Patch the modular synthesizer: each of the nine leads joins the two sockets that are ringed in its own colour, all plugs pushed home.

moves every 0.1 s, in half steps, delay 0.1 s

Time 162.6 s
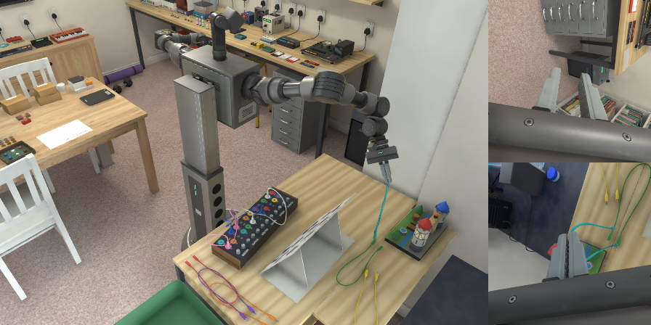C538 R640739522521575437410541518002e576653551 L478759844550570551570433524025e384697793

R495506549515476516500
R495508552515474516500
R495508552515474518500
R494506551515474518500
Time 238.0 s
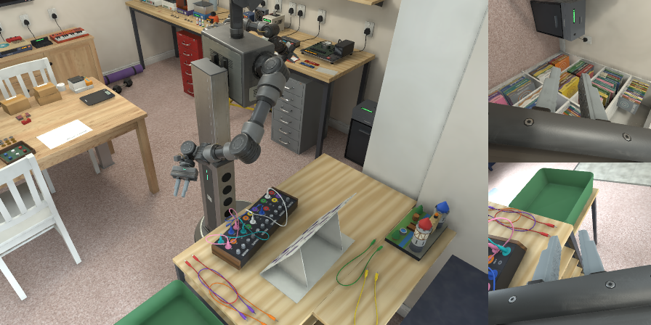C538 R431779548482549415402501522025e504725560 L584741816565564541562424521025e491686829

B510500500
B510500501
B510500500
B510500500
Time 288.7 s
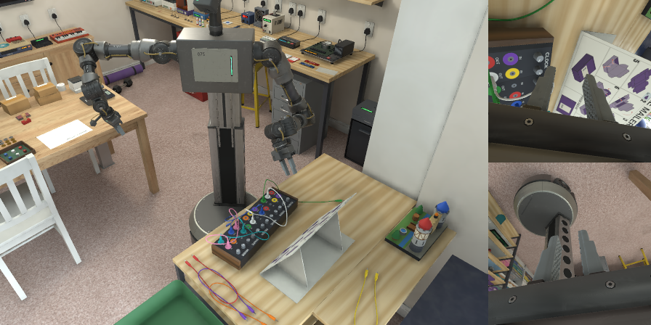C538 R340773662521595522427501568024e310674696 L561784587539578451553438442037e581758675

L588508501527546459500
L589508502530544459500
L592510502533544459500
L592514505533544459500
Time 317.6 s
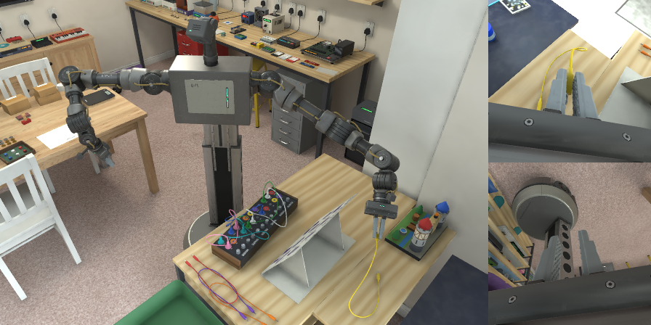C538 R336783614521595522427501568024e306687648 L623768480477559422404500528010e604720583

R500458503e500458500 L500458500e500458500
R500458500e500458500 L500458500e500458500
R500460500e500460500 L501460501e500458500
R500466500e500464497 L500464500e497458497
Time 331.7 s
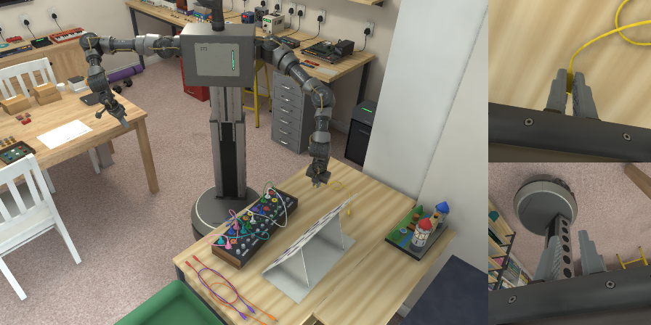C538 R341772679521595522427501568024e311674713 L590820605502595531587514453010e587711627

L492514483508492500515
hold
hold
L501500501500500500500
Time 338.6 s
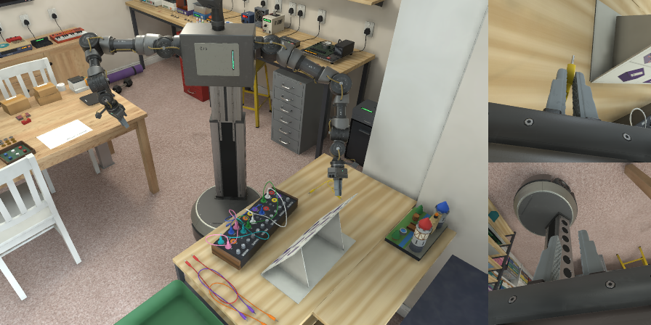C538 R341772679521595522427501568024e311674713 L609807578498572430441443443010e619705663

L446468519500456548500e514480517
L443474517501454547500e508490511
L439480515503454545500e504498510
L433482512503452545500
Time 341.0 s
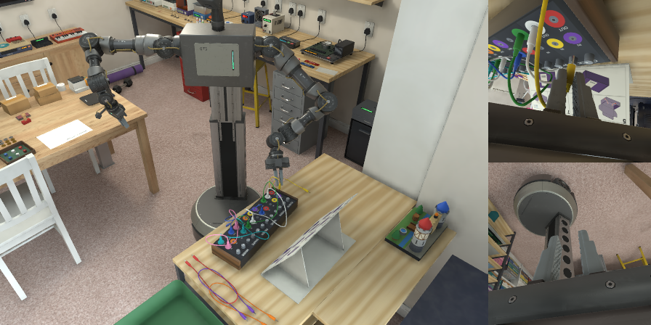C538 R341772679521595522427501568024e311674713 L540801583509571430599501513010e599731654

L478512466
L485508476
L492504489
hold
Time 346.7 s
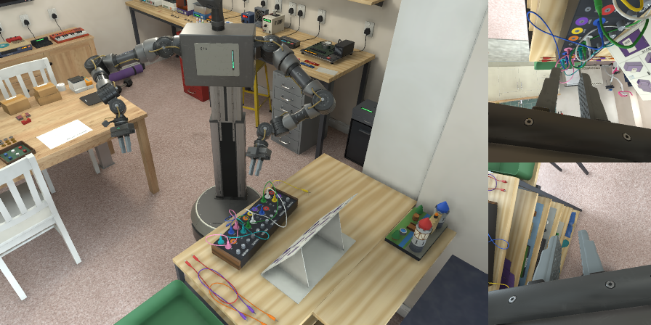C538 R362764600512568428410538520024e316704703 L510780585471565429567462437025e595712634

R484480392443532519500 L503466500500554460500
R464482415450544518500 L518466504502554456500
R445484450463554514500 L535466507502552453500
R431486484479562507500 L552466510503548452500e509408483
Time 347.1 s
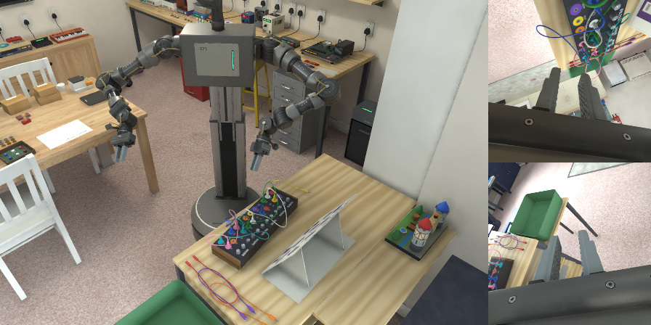C538 R354760585480543412414536537024e327728702 L515773586468575442525447419025e598696630

R429492519496564496500 L569466513506544449500
R439498543510562485500 L582464515507542448500
R464502555520548478500e534540497 L585468515509536455500
R487502555524536473500e568572512 L585470515509528460500
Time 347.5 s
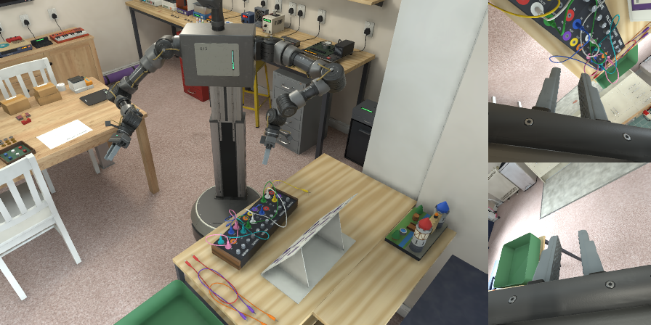C538 R344760592455551426436540566024e336740701 L529766589478585452487449415025e601679630

R501502555524528470500 L578472513507522465500
R514504554524522468500 L564468505506516475500
R528506551526516466500 L550464493504510482500
R538506533521510468500 L538468488503504489500
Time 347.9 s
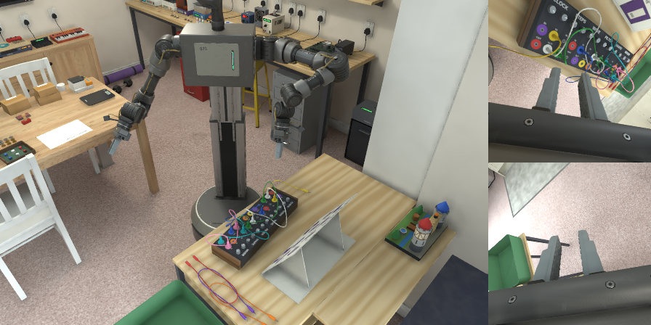C538 R347760603459572444457539582024e365761699 L542760590489590457467456416025e604670633

R538510496516506473500 L524480485
R533514471510502482500 L513492487501500499500
R521516468506500492500 L504498493
R510516479
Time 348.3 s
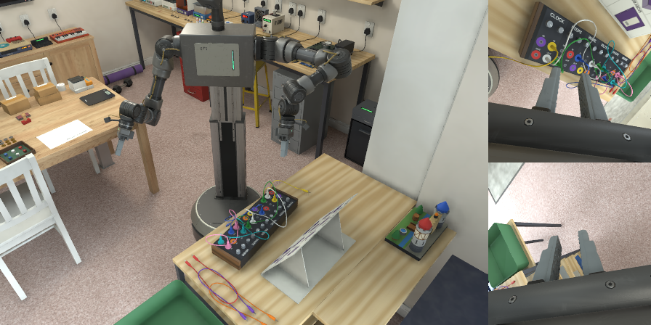C538 R354763600469582451464537586024e374763689 L546757588491591459465458416025e605669635

R503508492
R501502499
L500498500
hold
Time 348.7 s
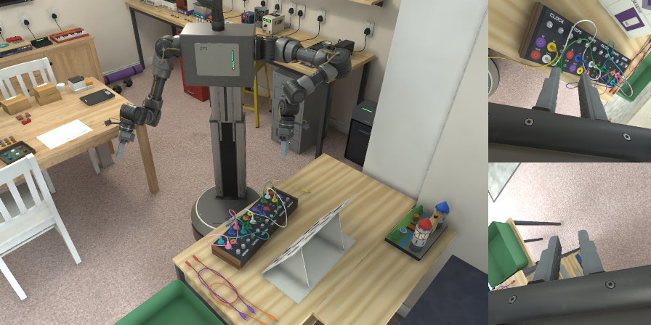C538 R355764598469582451464537586024e374763689 L546757588491590458465458416025e605669635

hold
hold
B500500497
B500500487
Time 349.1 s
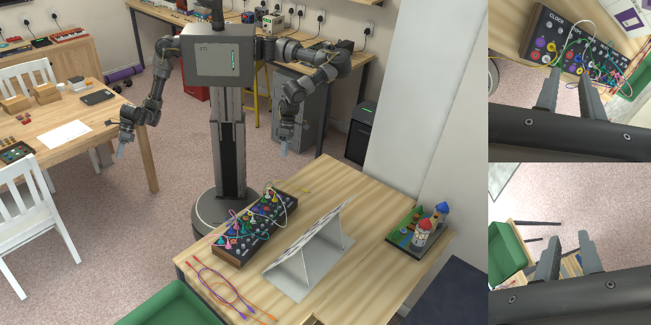C538 R354764598469582451464537586024e374763689 L546757587491590458465458416025e605669635

B500500472
R496500501 L496500499 B500500456
R493502501 L493500499 B500500443
R494502503 B500500434
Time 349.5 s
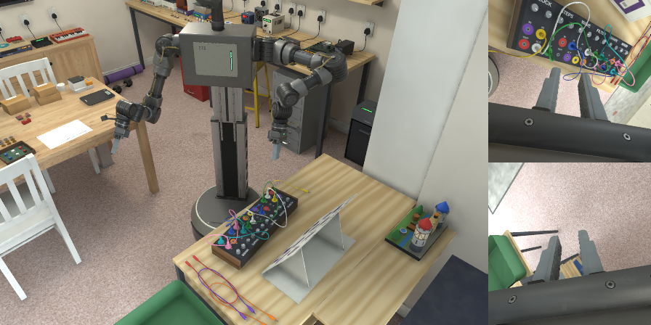C538 R340764614463582456475537589024e371763701 L529757579486590460456458421025e593669619

B500500431
B500500433
B500500438
B500500448
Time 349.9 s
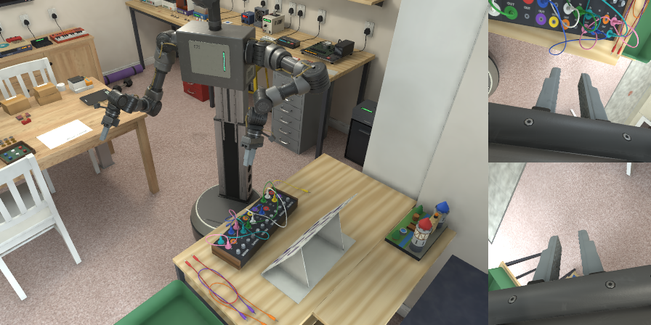C538 R321764643455582464494537592024e369763722 L498757571478591463440458432025e570669597

B500500460
R501500499 B500500475
L503500500 B501500491
R504498496 L506500500 B506500500
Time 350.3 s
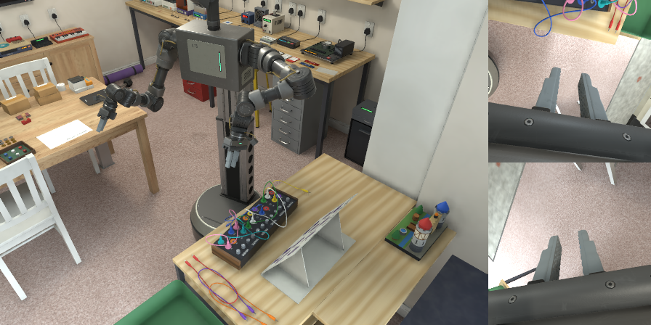C538 R314764656452582468501538593024e369763731 L485757569476591465435458437025e559669589

B513500502
B522500501
B531500500
B538500500
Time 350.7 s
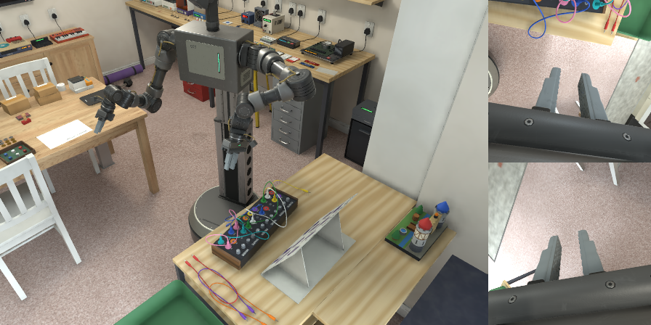C538 R311763648452581467501538593024e365763722 L483757562475590465435458437025e556669581

B545500499
B552500499
B557500500
B561500500
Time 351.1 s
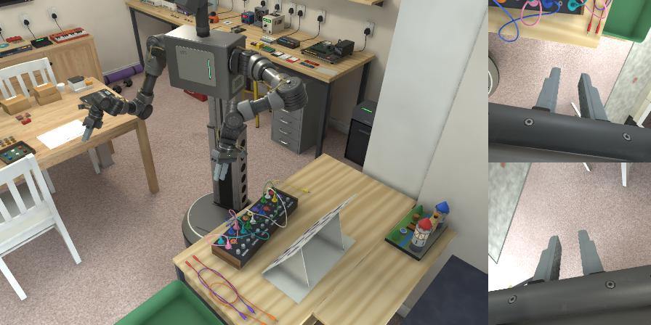C538 R301764628452582468501538593024e354763703 L472757542475590465435458437025e545669562

B565500500
B568500499
B569500499
B570500499
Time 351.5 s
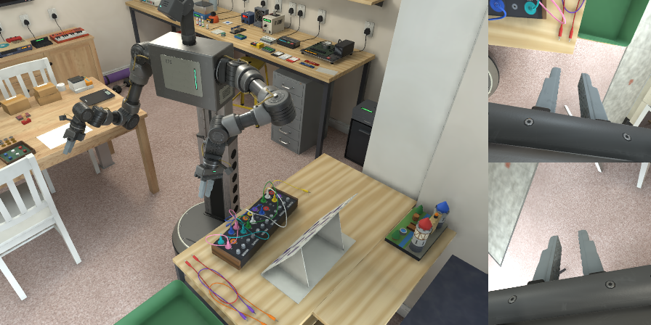C538 R286764602452582468501537593024e340763678 L457757516475591465435458437025e531669536

B570500500
B567500500
B566500500
B561500499
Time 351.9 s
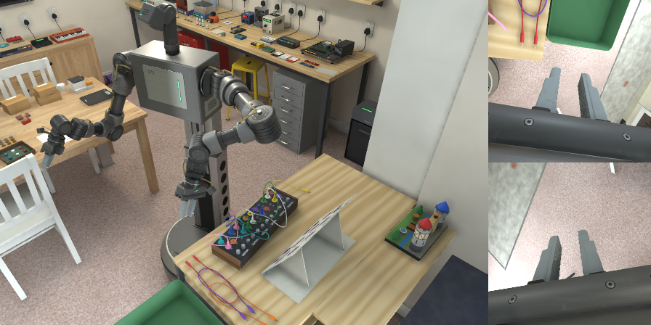C538 R270764573452582468501537593024e326763651 L441757486475591465435458437025e516669509

B556500499
B551500500
R501498504 B545500500
B537500500
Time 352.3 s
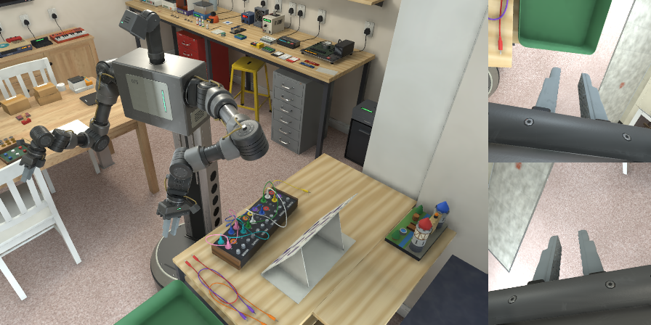C538 R261764556452582468502537593024e315763631 L432757469475591466435458437025e505669489

B530500500
B522500500
B514500500
hold
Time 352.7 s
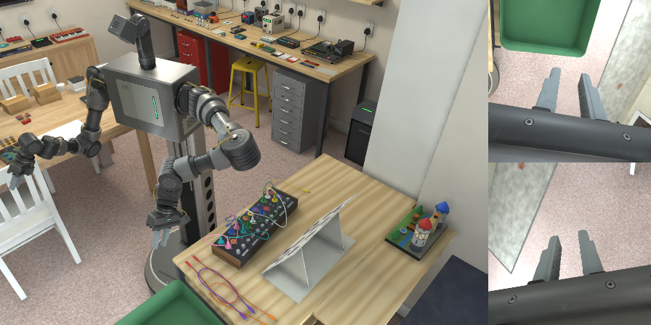C538 R256764546452582468502537593024e310763622 L427757460475591466435458437025e500669480

B500500503
B499500509
B500500517
B500500524
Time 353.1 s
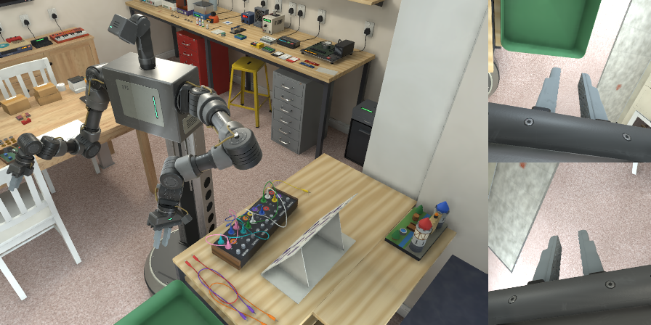C538 R258764542453582466498538593024e310763620 L432757462477590464437458435025e504669482

L503502497 B500500531
R503500497 B500500536
R503498500 B500500543
B500500548
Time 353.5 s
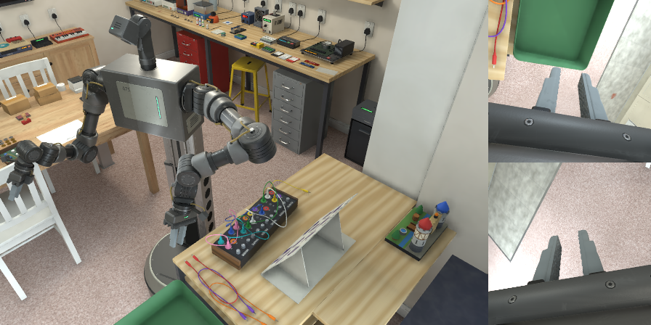C538 R266764526457582462489537592024e310763608 L448757464480591462444458429025e518669493

B500500553
R501500499 L501500499 B500500558
B500500564
B500500567
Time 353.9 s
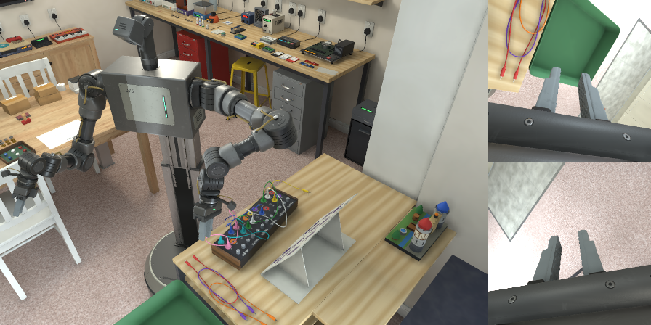C538 R284764502464582455473537589024e312763590 L473757472487591460457458420025e537669513

B500500571
B500500575
R500498500 B500500579
L501500501 B500500581
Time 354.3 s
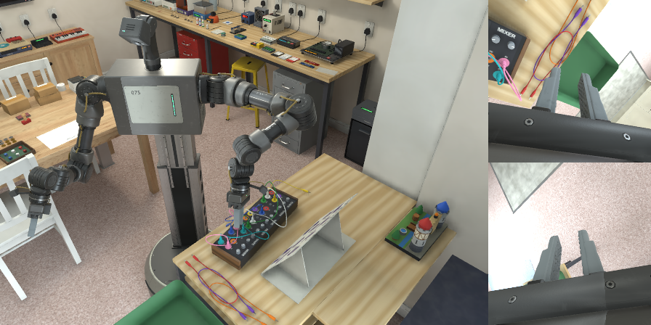C538 R313764475476582448454537580024e320763568 L504757489497591458476458412025e557669544

B500500581
B500500584
R501500501 B500500584
B500500583
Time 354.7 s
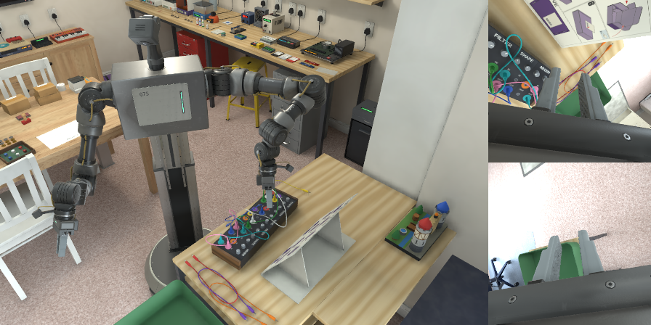C538 R351764454489582443435537566024e335763546 L532757516507591458499458409025e570669582

B500500583
B500500583
B500500581
B500500580
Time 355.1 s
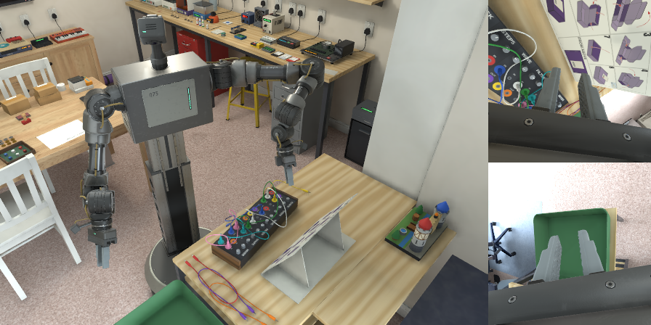C538 R392764444504582443421537548024e354763528 L553757549517591461522458412025e572669622

B500500577
B500500573
R497500500 B500500570
B500500567
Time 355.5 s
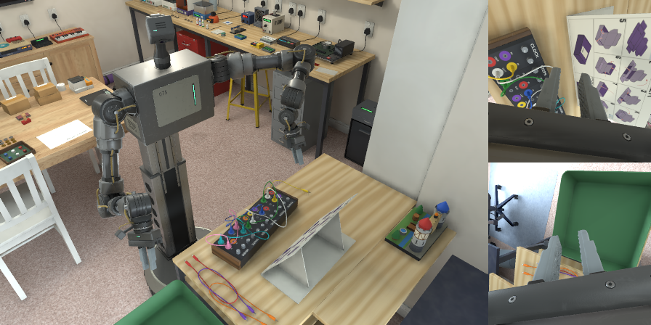C538 R431764443517582445412537529024e375763517 L564757582526590466541458419025e566669658

B500500561
B500500556
L499500499 B500500551
R499500499 B500500546
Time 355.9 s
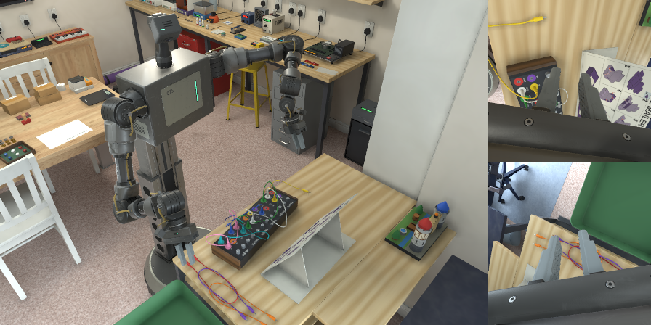C538 R464764450527582449408537511024e392763512 L567757611532590472556458428025e556669684

B500500539
L499498499 B500500532
R497500500 L500498497 B500500527
B500500521
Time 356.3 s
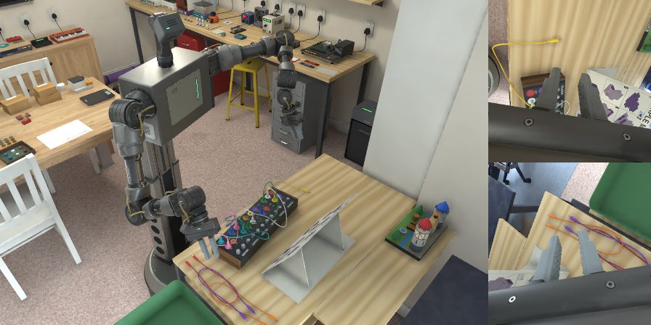C538 R477764455531582452407537503024e403763510 L566757625534590475562458434025e548669698

R499500499 B500500513
R497500497 L500500497 B500500507
hold
hold
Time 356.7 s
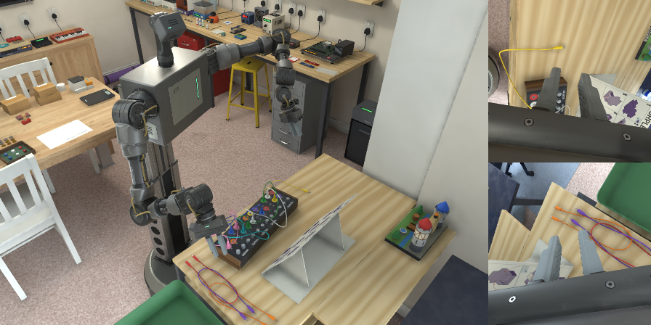C538 R481764456533582452407537501024e406763510 L566757628535590476564458435025e546669702

R500500500
hold
L499500501
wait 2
L500502500
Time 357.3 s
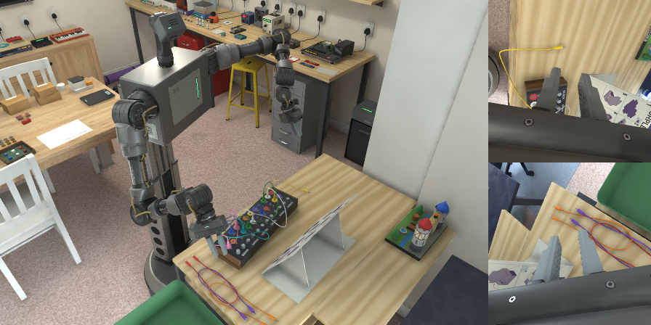C538 R481764456533582452407537501024e406763510 L566757628535590476564458435025e546669701

L500514497501502499500
L503528494501506496500
L507540484501516490500
L511548477506526483500
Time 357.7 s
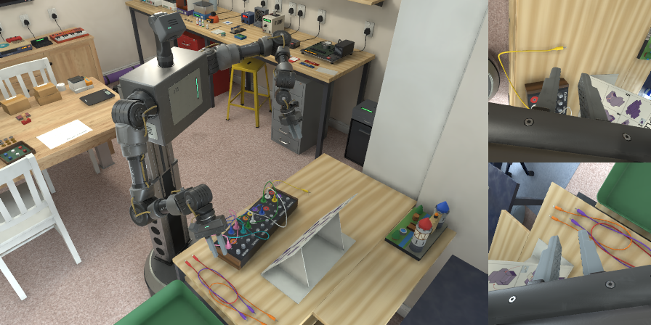C538 R481764456533582452407537501024e406763510 L567762627537590475559457432025e547672700

L514554472509536475500
L516556468510544468500
L517558463513546465500e506552483
L519560462516546462500e506552475
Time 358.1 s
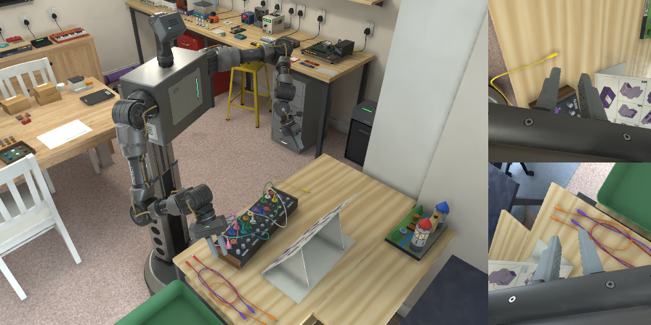C538 R481764456533582452407537501024e406763510 L571775619548582469522454414025e548683696

L519562465517546461500
L514564469519546459500e493572487
L513564473520544458500e487580493
L511568480523542458500e482588490
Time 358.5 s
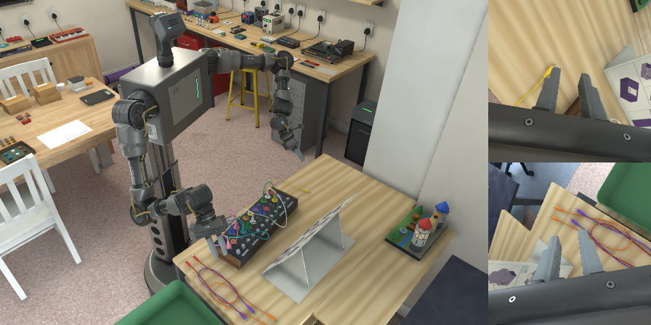C538 R481764456533582453407537501024e406763510 L574787613558573463486465407025e548696692

L510568485524540456500e477588486
L509568486523540458500e473590481
L506566489521534462500e469588480
L506568492520528466500e466586477
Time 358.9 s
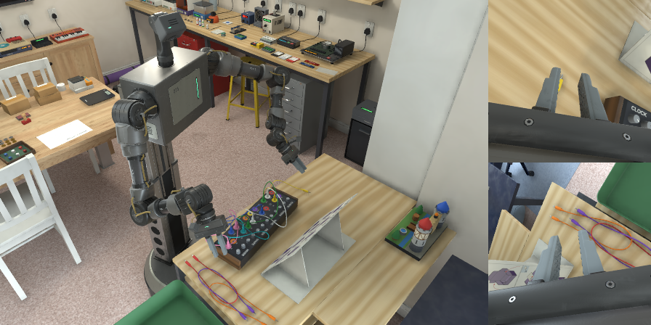C538 R481764456533582453407537501024e406763510 L576804610567561458452493413025e542715688

L503562494511516477500e472568474
L500558497506508489500
L500546497501502496500
L500534500
